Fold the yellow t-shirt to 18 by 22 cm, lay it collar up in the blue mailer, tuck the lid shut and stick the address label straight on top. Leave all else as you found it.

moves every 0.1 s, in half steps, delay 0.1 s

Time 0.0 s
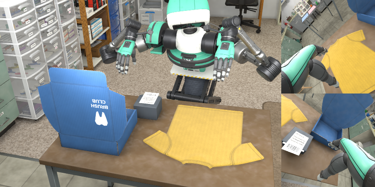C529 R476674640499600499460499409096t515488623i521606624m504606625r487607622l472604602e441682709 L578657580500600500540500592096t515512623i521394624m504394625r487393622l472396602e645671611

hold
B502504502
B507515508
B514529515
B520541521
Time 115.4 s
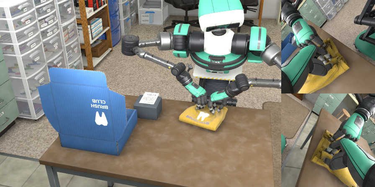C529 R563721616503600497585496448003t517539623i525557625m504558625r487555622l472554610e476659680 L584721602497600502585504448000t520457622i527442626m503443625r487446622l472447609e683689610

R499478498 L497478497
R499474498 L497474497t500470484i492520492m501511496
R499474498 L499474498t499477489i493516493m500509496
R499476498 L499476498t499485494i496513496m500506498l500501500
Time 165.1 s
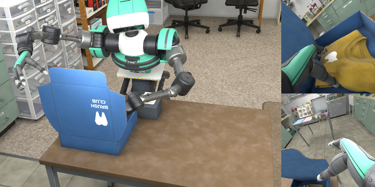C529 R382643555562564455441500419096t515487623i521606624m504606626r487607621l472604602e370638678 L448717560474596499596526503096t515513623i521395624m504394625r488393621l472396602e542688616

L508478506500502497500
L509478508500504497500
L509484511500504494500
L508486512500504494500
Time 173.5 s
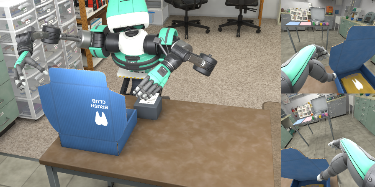C529 R382642555562564455441500419096t515487623i521606624m504606626r487607621l472604602e370638678 L491652539430571506523514596059t515490625i521416625m504416625r488415621l473413609e569666621

L484470463512474508500
L481474463511476506500e468470485
L483474465511476506500
L484478466511478506500
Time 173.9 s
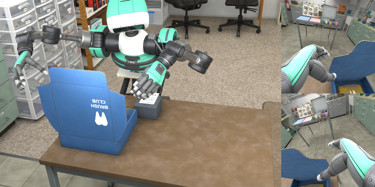C529 R382643555562564455441500419096t515487623i521606624m504606626r487607621l472604602e370638678 L487646531426567499504506600059t515490625i521416625m504416625r488415621l473413609e563661618

L487478469508482506500
L491488481505488503500
hold
hold
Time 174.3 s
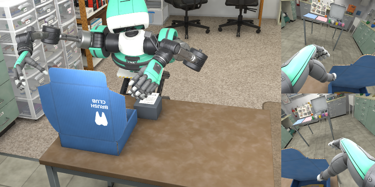C529 R382642555562564455441500419096t515487623i521606624m504606626r487607621l472604602e370638678 L485643525424564495493500600059t515490625i521416625m504416625r488415621l473413609e556656616

hold
R504504499t500511502i500495502m500494500r500494500l500496502 L496504501t500495500i500505500m500506500r500506500l500505500
R507510496t500517502i500489501m500489500r500488500l501492504 L489510499t500490500i500511500m500511500r500511500l500510500
R510514494t500516501i500489501m500489500r500488500l501492504 L484514500t500489500i500512500m500512500r500512500l500510500
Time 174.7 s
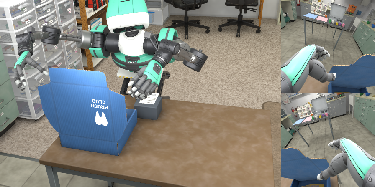C529 R382643555562564455441500419095t515493624i521603625m504603626r487603621l472602604e370638678 L484643525424564495493500600054t515488625i521419626m504419625r488418621l473416610e556656616

R512516492t500512500i500489500m500489500r500488500 L482514500t500489500i500507500m500505500r500506500l500510500
R513516491t500510500i500490500m500488500r500487500l500493503 L482514500t500497500i500505500m500505500r500505500l500503500
R513518491t500513500i500489500m500488500r500488500l500491503 L482516500t500497500i500503500l500503500
R513518491t500514500i500490500m500488500r500488500l500490502 L482518500t500498499m500502499
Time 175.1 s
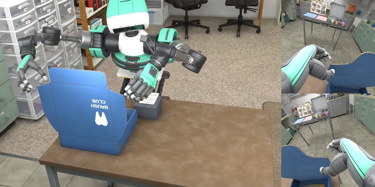C529 R385647553562564455441500419063t515510625i521588626m504588626r487586621l472593608e370639677 L480647525424564495493500600034t515478625i521429626m504429625r488428621l473426610e555658615

R513520491i500489500m500488500r500488500l500489501 L480518499t500489498i500506499m500503499
R513518491t500508500i500489500m500488500r500489500l500489500 L480516499t500499500i500501500m500501500
R512516492t500502500i500493500m500494500r500495500l500490500 L482516500i500499500
R510514494t500502500i500494500m500495500r500497500l500496500 L484514500
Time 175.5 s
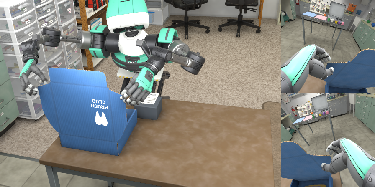C529 R388651551562564455441500419036t515523625i521574626m504573626r487572621l473578610e370640676 L476651524424564495493500600025t515473624i521433625m504431625r488430621l472428610e553660615

R510512494t500503499i500497499m500498499l500495500 L487512500
Rt501510498i500493499m500496499
Rt500501500i500498500m500499500r500499500
Rt500505499i500496500m500498500
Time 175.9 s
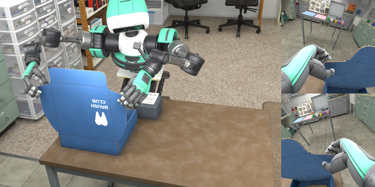C529 R389653550562564455442500419025t516528623i521568625m504569625r487570621l473572610e371641675 L474653524424564495493500600030t515476625i521431625m504431625r488430621l472428610e553661614

Rt499495501i500502500m500501500
hold
hold
R501500502t500504500i500496500m500496500r500495500l500495500 L498500501t500495500i500505500m500505500r500505500l500504500
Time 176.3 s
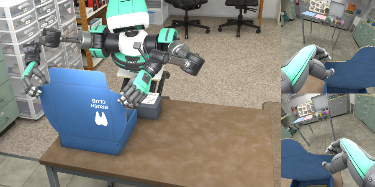C529 R389653550562564455441500419029t515525624i521569625m504569625r488570621l473572610e371641675 L474653524424564495493500600030t515476625i521431625m504431625r488430621l472428610e553661614

R501502502i500496500 L497502503
R501502502t500505500i500496500r500495500l500495500 L496504501t500495500i500505500m500505500r500505500l500505500
R502504499t500504500i500496500m500496500r500495500l500494500 Lt500495500i500505500m500505500r500505500l500505500
Rt500503500i500496500m500496500r500495500l500494500 L498500501i500505500m500505500r500505500l500506500
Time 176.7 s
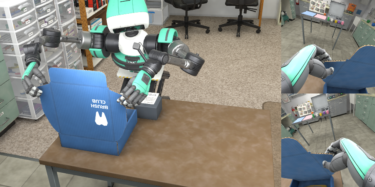C529 R389653550562564455441500419020t515530624i521565625m504565625r488565621l472566610e371641675 L473653525424564495493500600019t516471625i521436625m504436625r488435621l472432610e553661614

R501500502t500504500i500496500m500496500r500495500l500494500 Lt499495500i500505500m500505500r500505500l500506500
Rt500504500i500496500m500496500r500495500l500494500 Lt499495500i500505500m500505500r500505500l500506500
Rt500504500i500496500m500496500r500495500l500494500 Lt500495500i500505500m500505500r500505500l500506500
Rt500504500i500496500m500496500r500500499l500494500 Lt500497500i500506500m500505500r500505500l500506499
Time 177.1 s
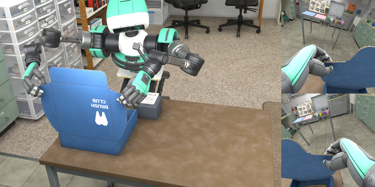C529 R389654550562564455441500419011t515534624i521560625m504560625r487559622l472558610e371641675 L473653525424564495493500600008t515466625i521442626m504443625r488441622l472440610e552661614

Rt500502500i500496500m500496500r500501500 Lt500500499i500506500m500505500r500500499l500506499
Rt500499500i500495500m500496500 Lt500497499i500502500m500500499r500502499l500506500
Ri500495500m500496500 Lt501492498i500502499m500500499
Ri500495500m500495500 Lt501487497i500503498m500501499r500501500
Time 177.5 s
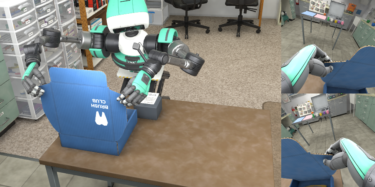C529 R389654550562564455442500419005t515535625i521554625m504556625r487560622l472554610e371641675 L473653525424564495493500600003t515465625i521448626m504446625r487442621l472447609e552661614

Rt500502500i500499500m500500499r500499500l500498500
Rt500507498i500499499m500500499r500498499 Li500503499m500504499r501503499
Rt501511497i500497498m500499499
Rm500497499
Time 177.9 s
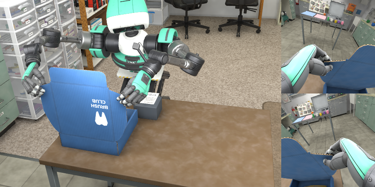C529 R389654550562564455442500419002t515536624i521552625m504555625r487559622l472552610e371641675 L473653525424564495493500600000t515462624i521448625m504445626r488441622l472449609e552661614

Rm500496499l501499500 Lr500503499
Ri500496499
L501498502m501504498
Rt501509497
Rm500496498l500499499
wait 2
R504498505500506500500 L502498506500494500500
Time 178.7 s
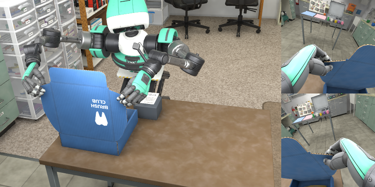C529 R389654550562564455442500419000t515537624i521551625m503554625r487559621l473550609e371641675 L473653525424564495493500600000t515462625i521449625m504446625r487442622l472449609e553661614

R505498509500512500500 L502498511500488500500
R509498513501516502500 L503498516500484500500
R512498514501518502500e501470520 L502500517500484500500
R512498514500520500500e503468521 L499500517500482500500
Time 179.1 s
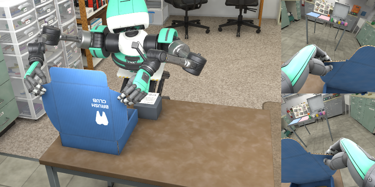C529 R390654552558565450435500424000t515538624i521551625m503554625r487559621l473550609e370638678 L474653527425565488485500599000t514462625i521449625m504446625r487441622l472449609e555661615

R512500514500520500500e504470517 L497500518500480500500
R513500512502520499500e505478512 L494500518501480502500
R518500511502522499500e502490506 L493500519501480502500
R519500510500522500500 L490500519500478500500t504491497i499502499r501506498
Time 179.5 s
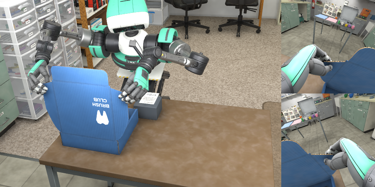C529 R392654554550564442424500435000t514538624i521551625m503555625r487561622l473550609e370633682 L474653529427564477471500596000t513462624i521449625m504445626r487440623l472449609e558661616

R519500510500520500500t504508498r501496498 L487500519502480499500
R522500507502518499500e506494498 L486500517502482499500
R524500506502518499500e506500489 L483500517501482502500
R522500504502516499500 L482500516501484502500
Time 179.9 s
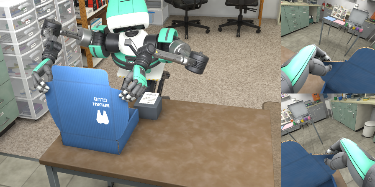C529 R394654556541564435416500446000t513539623i521551625m503556626r487562622l473550609e371631682 L474653532431564467457501590000t513461624i521448625m504444626r488439623l472449609e558660616

R521500503500512500500 L483500514501488502500e490488498
R518500500500508500500t505506499m501493497r500496499 L485500510500494500500t506493498m500506497e490490498
hold
hold
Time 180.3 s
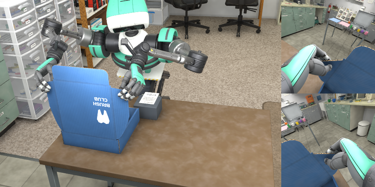C529 R395653557535564432411500454000t513540624i522552625m503556626r487562622l473550609e372630681 L473653533434564461450501587000t514460623i521447625m504444626r488440622l472449609e557659616

Rt506506498i499495498
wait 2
R511500498502502499500 L488500505501496502500
R516500497502506499500 L485500507501492502500
R519500497500510500500 L482500507500490500500
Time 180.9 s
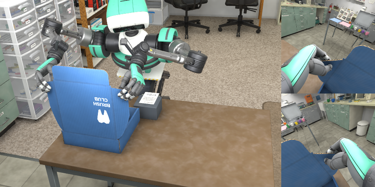C529 R395653557534565432411500455000t514540623i521552625m504556626r487562622l473550609e372630681 L472653533435564460448501585000t514460623i521447625m504444626r488440622l472449609e556659616

R521500497500512500500 L480500507500488500500
R524500498499514498500 L478500508503488500500t504494499i500506498m500507497
R523500496500514497500 L478500508503486500500
R524500495502514499500 L477500510500488500500
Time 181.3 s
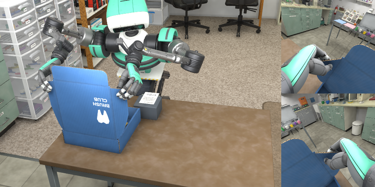C529 R397653556527564428407500464000t514540623i521552625m504556626r487563622l473550609e375628679 L471653534439565454440500580000t516459624i521446626m504444626r488441622l472450609e553658615

R524500495502514499500 L478500508498488501500
R524502495500510500500 L477502510500490500500
R522502494500508500500 L480500507500492500500t501495498i499508497m501508496r500504498l501498501
L482500507501496502500i499507497
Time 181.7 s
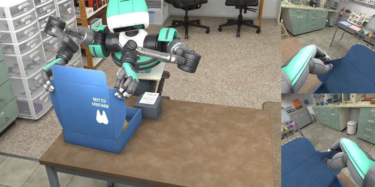C529 R399653556521564426404499473000t514540623i521552625m504557626r487563622l473550609e378626676 L469653535444564448432501574000t517458624i521445626m504444626r488442622l472451609e548657614

R513500497502502499500 Lr500503499l501497501
Lt500496499i500508497
L488500505i500509497
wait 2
R510500494499498498500m501492496r501494498 L490500504500508500500l502496501
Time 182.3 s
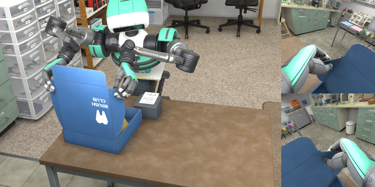C529 R400653556519564426403499474000t514540623i521552625m504557626r487564622l473550609e380626675 L468653535445564447431500572000t516458624i521445626m504444626r487442622l472451609e547657613

R508500488499494498500 L492500499500512500500
R505500485502492499500 L493500498500514500500i499508497
R504500486502492499500 L493500498500514500500t499497498i499508497
R503500485499492498500 L496502498500516500500
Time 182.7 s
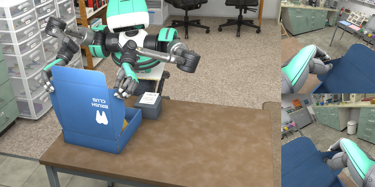C529 R399653554521564427404500472000t514540623i521552625m504556626r487563622l473550609e379627674 L468653534442564450434500575000t516458624i521444626m504443626r488442622l472452608e548657614

R501500483499492498500 L496502498500516500500i499510496
R501500483500490500500 L496500495500518500500i499510496m500509496
R501500483500490500500 L496500495498518501500e515500503
R501500483499492498500e505502493 L496500495498516501500
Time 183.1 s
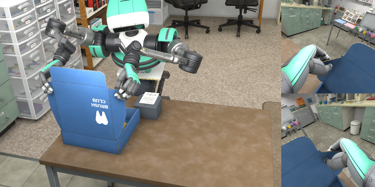C529 R398653551526564428406500466000t514539623i521552625m504556626r487563622l473550609e379628674 L469653533438565456442500581000t516458623i521445626m504444625r488442622l472452608e551658614

R501500483500492497500 L496500498500516500500t500496499
R501500486502492499500 L496500498501514502500
R502500487500494500500 L496502498501512502500i499510496
L494500500498508501500l503495502
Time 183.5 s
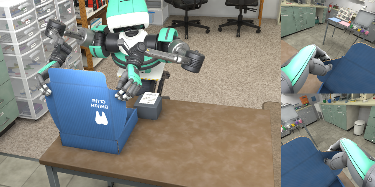C529 R397654549530564430408500461000t514539623i521551625m504556626r487563622l473550609e379629673 L470653532434565462450500586000t515459623i521445625m504444625r488442622l471452608e554658615

Lr500503499
R506500498 Li500509497
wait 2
Rt502503499i500498499m500496498r500498499 Lt500498499i499505498m500504498r500502499l501498501
R504500499502498499500t500501500i500500501m500499500r500499500 L493502504500504500500t500499500i499500500m500501500r501500500l499500500
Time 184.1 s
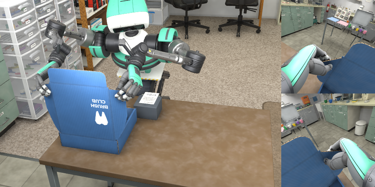C529 R397654548531564430409500460000t514539623i521551625m504556626r487563622l473550609e379630672 L470653532433564463452500588000t515459623i521446626m504445625r487443622l471452609e554658615

R503500500500496497500t500499500i500501500m500501500r500501500l500501500 L494502502t500501500i500499500m500499500r500499500l500499500
R501500502499496498500t501498500i500501500m500502500r500501500l500502500 L496502501500504503500t500502500i500498500m500498500r500498500l500498500
R497502503497494500500t501498500i500500499m500503500r500503500l500503500 L500502500t500503500i500498500m500498500r500497500l500497500
R495500504497490500500t502499500i500505500m500504500r500504500 L504502499500504503500t500503500i500497500m500498500r500497500l501496501
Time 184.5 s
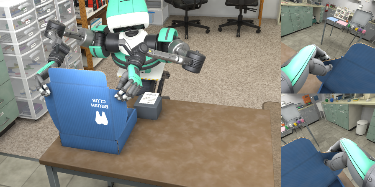C529 R397654548533564430409501458005t513535624i521553626m504557626r487563622l473551609e378630673 L469653532432564464453500588002t515461624i521444626m503443626r487441622l471452608e554659615

R490500506496488498500t502493500i500514498m500508500r500508500l499515501 L507500499498504504500t500509501i500491500m500492500r500492500l503483501
R485500507496486498500t503489500i500519498m500509500r500508500l500522500 L509500498497504505500t500511501i500489500m500490500r500490500l502481501
R482500510495482497500t502489499i500520496r500504500l500516500 L509500498497506505500t500510501r500495499l501482500
R481500511495480497500t501496500i500507499r500500499 L511500498497506505500t500506500r500497499l501489499
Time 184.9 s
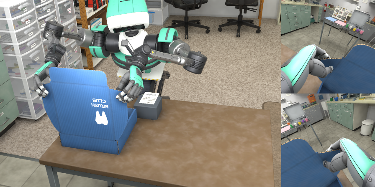C529 R396654549540562432414501450021t515528624i521563626m504565626r487571622l472564609e374633676 L470653532429562465456500590018t515469624i521436626m503435626r487432622l472438609e557660616

R479500513495480497500t500501501i500499501r500497499l500504500 L513502500497506505500r500499500l500497500
R481502511495478497500i500495501r500495499 L513502500498508507500r500500501
R481502511493478495500t500502500l500505500 L513502497500506506500r500501500
R482502510495480497500m500500499r500494499 L510500496498506504500m501500499
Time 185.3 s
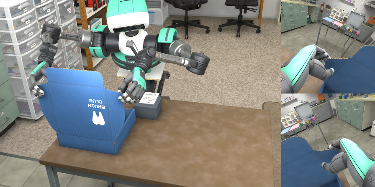C529 R393654552551558437422500437030t515524625i521570625m504569626r487574622l473569609e369637680 L473654531425558467460500592027t515474624i521432626m503432626r487430622l473429609e560662617

R487502506497488497500r500493498
R494500502r500492498l501506501 L503500500498502501500
Rm499498499r500491498l501507501
Rr500490498
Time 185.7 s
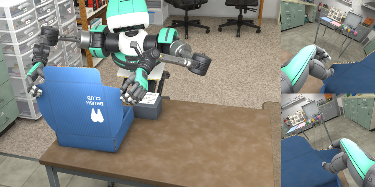C529 R390654553558556441428500431029t516525624i521569625m504569625r487574622l472569609e366640682 L474654531423556469463500593028t515475624i521432626m504432625r487431621l472429610e562663618

hold
Rr501489497l501507500
Rr501488497l501508500
hold
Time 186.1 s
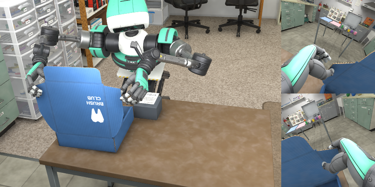C529 R390654553557556440428501431029t516525624i521569625m503569625r488574622l472569609e366640682 L474654531423556469463500593028t515475624i521432626m504432625r487431621l472429610e562663618

Rr500487497
Rm501498500r500487496l501509500
R500500503r500487496 Lt501499500
Rr500486496
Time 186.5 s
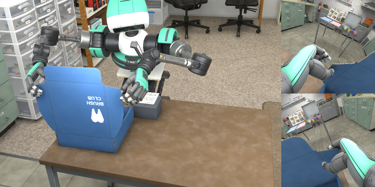C529 R390654553557556440428500431028t516525624i521569625m504568625r488573622l472569609e366640682 L474654531423556469463500593028t515475624i521432626m504432625r487431621l472429610e562663618

Rl501510499
Rr500485496
hold
Rr501485495l501511500
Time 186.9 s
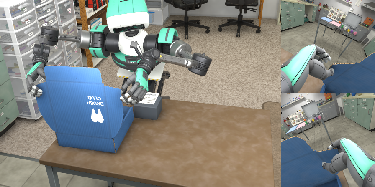C529 R390654553557556440428500431028t516525624i521569625m504568625r487573622l472569609e366640682 L474654531423556469463500593028t515475624i521432626m504432625r487431621l472429610e562663618

Rr500491498l508501500
hold
hold
Rr500493498l504505500
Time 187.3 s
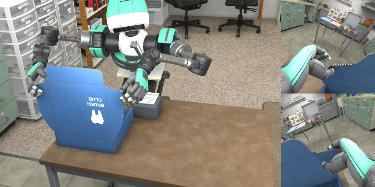C529 R390654553557556440428501431028t516525624i521569625m504567625r488571622l475566609e366640682 L474654531423556469463500593028t515475624i521432626m504432625r487431621l472429610e562663618

R501500502l503506500
Rr500496499l504506500
hold
hold
Rr500494499
Rl503505500
Rr500496499l504505500
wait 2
Rr501505501l508501499
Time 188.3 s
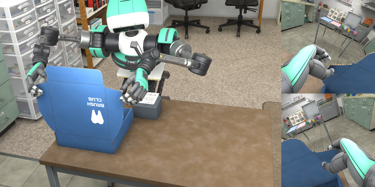C529 R390654553558556440428501431028t516525624i521569625m504567625r488572622l476566609e366641682 L474654531423556469463500593027t515474624i521432626m504432625r487431621l472429610e562663618

hold
Rr502505501l507501499
Rr501505500
Rr500505500
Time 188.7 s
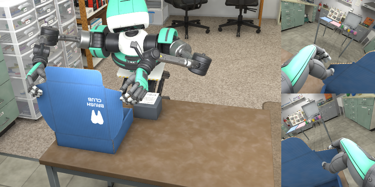C529 R390655553558556441428501431028t516525624i521569625m504568625r490577623l479566609e366641682 L474654531423556469463500593027t515474624i521432626m504432625r487431621l472429610e562663618

Rr499505500l504501499
Rr499505500
Rr499505500
Rr500505500
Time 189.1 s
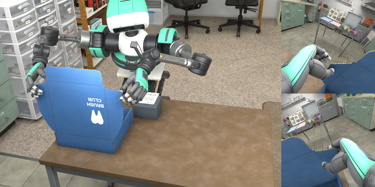C529 R390654553558556441428501431028t516525624i521569625m504568625r489583623l479566609e366641682 L474654531423556469463500593027t515474624i521432626m504432625r487431621l472429610e562663618

Rr500505500
Rm500498499r500505500
Rr500505500l503502500
R498498501r500504499
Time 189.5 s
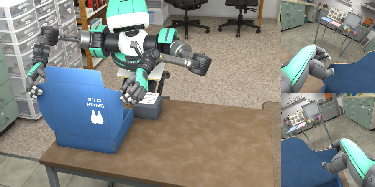C529 R390654553558556441428501431028t516525624i521569625m504568625r489590623l479566609e366641682 L474654531423556469463500593027t515474624i521432626m504432625r487431621l472429610e562663618

R493498504498498501500r500504499e500494506 L498498501500502500500
R485498505498494501500e497500508 L496498501500504500500
R481498506500492500500 L491498502500508500500
R481498506500492500500m500497499l502502500 L491498502500508500500
